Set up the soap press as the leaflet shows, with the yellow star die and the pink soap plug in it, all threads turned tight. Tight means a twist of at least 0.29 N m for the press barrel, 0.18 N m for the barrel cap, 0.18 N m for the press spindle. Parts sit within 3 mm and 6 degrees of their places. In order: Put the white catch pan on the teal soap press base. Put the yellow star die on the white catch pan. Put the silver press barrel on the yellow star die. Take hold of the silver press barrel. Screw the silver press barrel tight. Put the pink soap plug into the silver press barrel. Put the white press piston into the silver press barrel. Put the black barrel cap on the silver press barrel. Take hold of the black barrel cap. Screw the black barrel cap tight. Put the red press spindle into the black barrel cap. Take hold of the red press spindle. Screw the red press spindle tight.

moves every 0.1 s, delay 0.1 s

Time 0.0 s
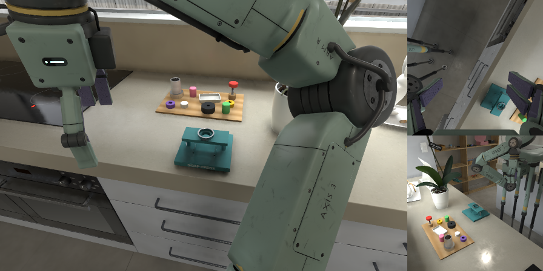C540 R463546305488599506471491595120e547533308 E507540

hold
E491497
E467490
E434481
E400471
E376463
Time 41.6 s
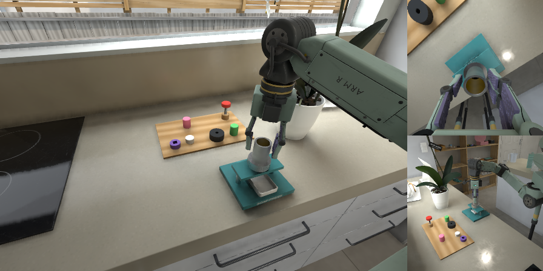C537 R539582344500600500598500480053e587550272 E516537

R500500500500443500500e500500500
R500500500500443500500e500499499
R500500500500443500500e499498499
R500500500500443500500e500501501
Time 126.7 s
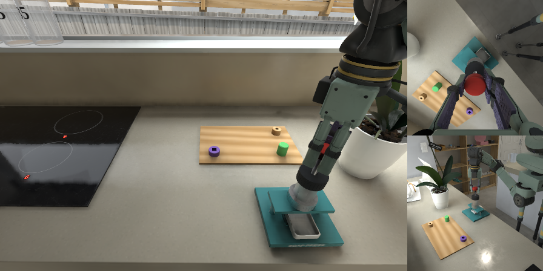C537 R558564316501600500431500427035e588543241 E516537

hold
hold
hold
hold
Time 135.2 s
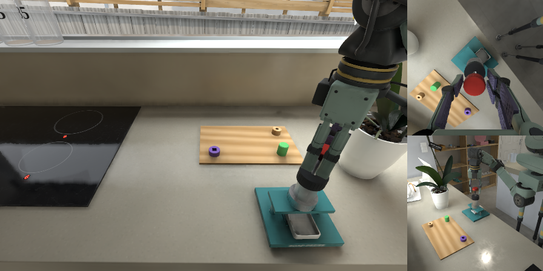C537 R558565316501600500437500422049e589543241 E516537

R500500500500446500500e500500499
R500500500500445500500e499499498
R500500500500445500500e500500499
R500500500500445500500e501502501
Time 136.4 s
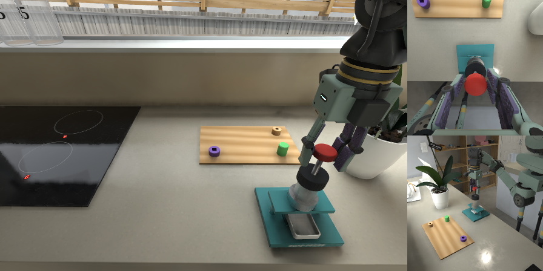C537 R558565316500600501599500510049e589544241 E516537

R500500500500447500500e500500500
R500500500500446500500e500500500
R500500500500445500500e500500501
R500500500500445500500e500500500
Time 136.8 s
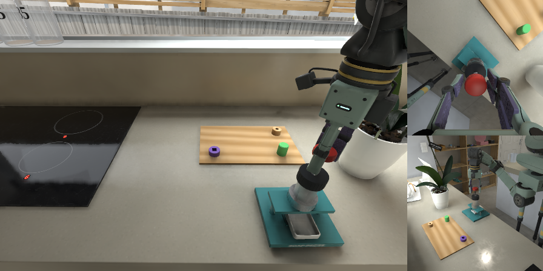C537 R558565316499600500563500577049e589544241 E516537

R500500500500447500500e499499500
R500500500500446500500e499499500
R500500500500446500500e499498500
R500500500500445500500e501501502
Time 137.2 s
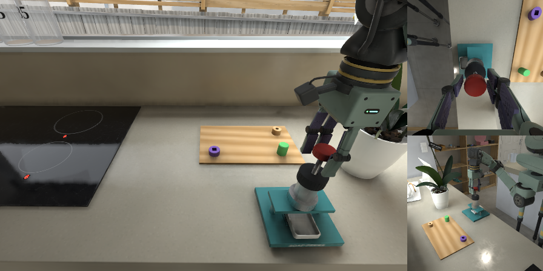C537 R558565316499600500489500599049e589544241 E516537

R500500500500446500500e500500501
R500500500500445500500e500499500
R500500500500446499500e499497499
R500500500500445500500e503505504
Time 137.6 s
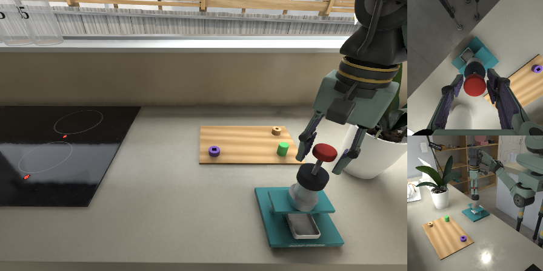C537 R558565316499600500421500562049e589544241 E516537

R500500500500445500500e504509507
R500500500500457500500e503507505
R500500500500479500500
R500500500500495500500
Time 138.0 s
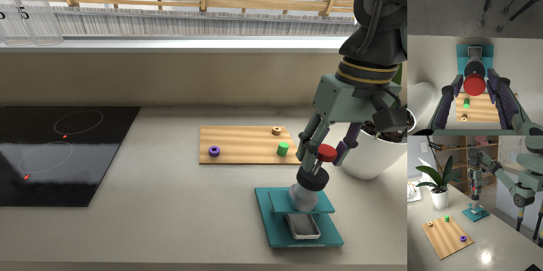C537 R558565316500600500400500492049e590546243 E516537

R500500500
R500500500500500500460
R500500500500500500460
R500500500500500500460
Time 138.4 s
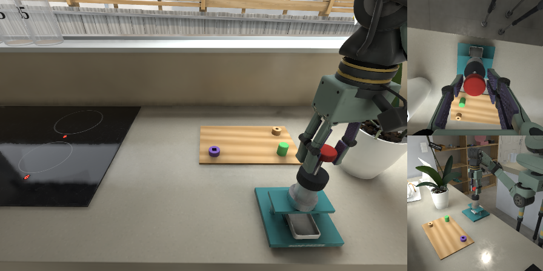C537 R558565316500600500401500487048e590546243 E516537

R500500500500500500460
R499500500500500500464
hold
hold
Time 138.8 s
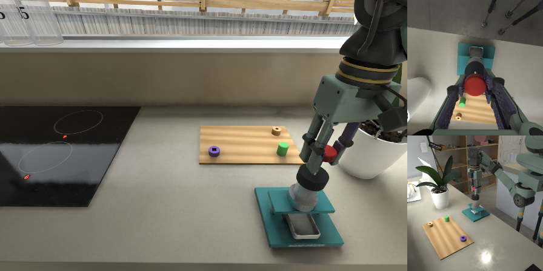C537 R558565316500600500401500487035e590546243 E516537

hold
R499500500500522500500
R499500500500544500500e494487490
R499500500500554500500e498496496
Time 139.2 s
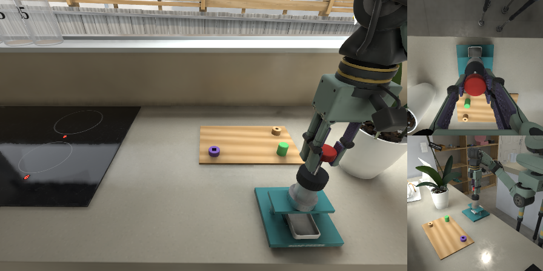C537 R558565316500600500400500509035e589545242 E516537

R499500500500554500500e501502501
R499500500500555500500e500501500
R499500500500554500500e499498498
R499500500500554500500e499498498
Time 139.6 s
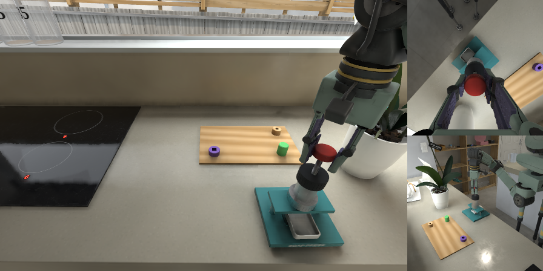C537 R558565316500600500437500577035e589543241 E516537

R499500500500554500500e501502500
R499500500500554500500e501502501
R500500500500554500500e500500500
R500500500500554500500e500499499
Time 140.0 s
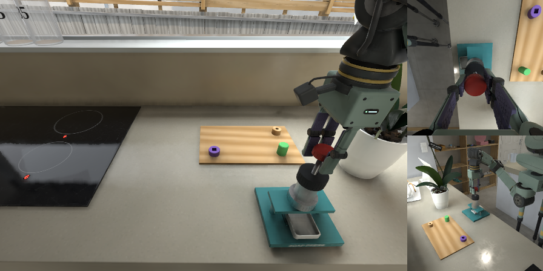C537 R558565316499600500510500599035e589543241 E516537

R499500500500555500500e501501500
R499500500500554500500e501502501
R499500499500554500500e500501500
R500500499500553500500e499499498
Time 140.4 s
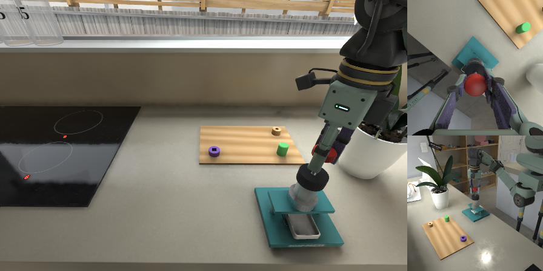C537 R558565316500600501579500561035e589544241 E516537

R500501499500554500500e499498499
R499501499500555500500e501501501
R499501499500554500500e501501501
R499501499500554500500e500500500
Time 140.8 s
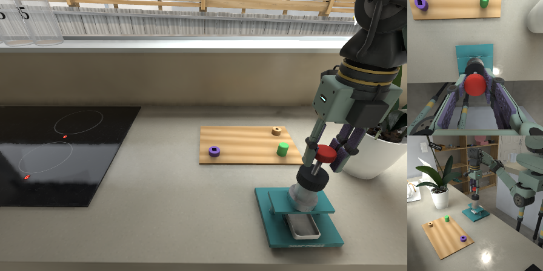C537 R558565316500600501599500487035e589544240 E516537

R499501499500555500500e500501501
R499501499500555500500e500501501
R499501499500554500500e500500501
R499501499500553500500e499499499
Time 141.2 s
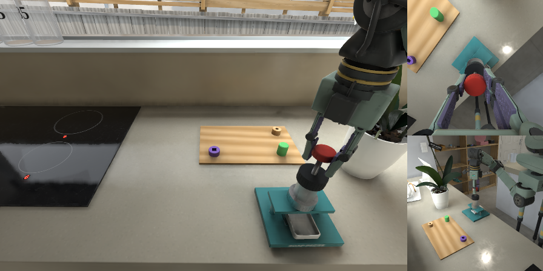C537 R558565316500600501560500420035e589544240 E516537

R499501499500555500500e499499500
R499501499500554500500e501502502
R499501499500554500500e501501501
R499501499500554500500e500499500
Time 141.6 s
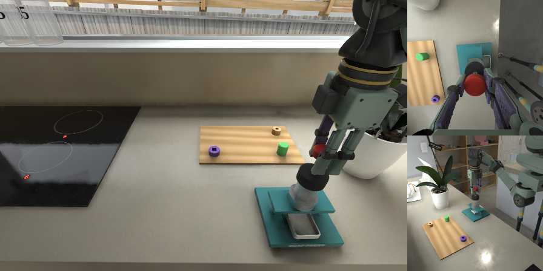C537 R558565316501600500485500401035e589544241 E516537

R499501499500551500500e500500500
R499501499500531500500
R499501500500511500500e500501500
R499501500500502500500
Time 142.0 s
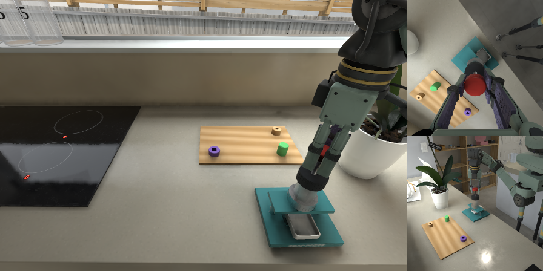C537 R558565316501600500433500426035e589543241 E516537

hold
R499501499500500500514
hold
R499501500500499500500
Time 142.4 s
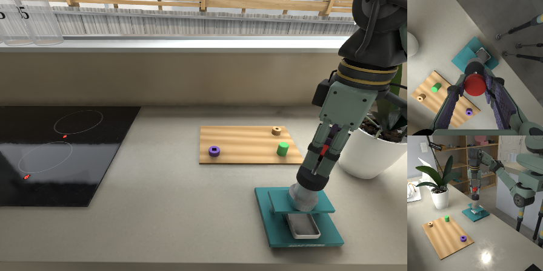C537 R558565316500600500432500427036e589543241 E516537

R500500500
hold
hold
R500500500500496500500
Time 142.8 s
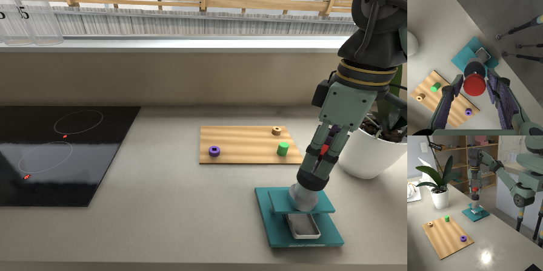C537 R558565316501600500433500426049e589543241 E516537

R500500500500478500500e500500500
R500500500500458500500e500500500
R500500500500448500500e500499499
R500500500500446500500e500499499
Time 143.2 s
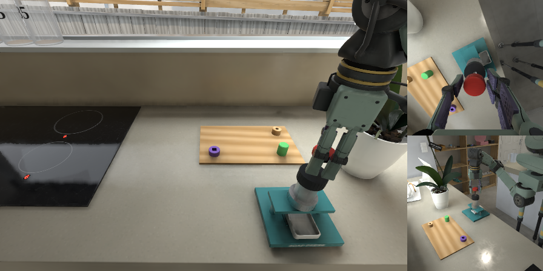C537 R558565316501600500468500405049e589544241 E516537

R500500500500446500500e500500499
R500500500500446500500e500501501
R500500500500446500500e500500500
R500500500500445500500e500500500
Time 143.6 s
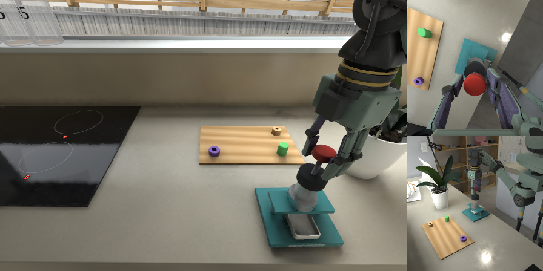C537 R558566316500600500546500411049e589544241 E516537

R500500500500447500500e500500500
R500500500500445500500e500500500
R500500500500446500500e500501501
R500500500500446500500e500500500
